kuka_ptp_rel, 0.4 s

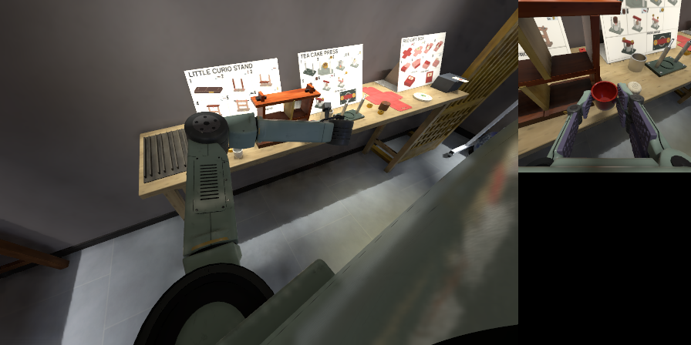R joints 15 98 96 102 144 78 -94, 613 -584 904, 71 -50 -50, -56 -83 3, 40. Torso joints 602. Base. Camera 221 -43 1328, 54 -36 -76, -55 -83 0

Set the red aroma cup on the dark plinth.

PTP_REL {A1 -7.24, A2 -0.08, A3 2.21, A4 11.21, A5 1.71, A6 11.68, A7 -9.22}
GRIP(1.2)
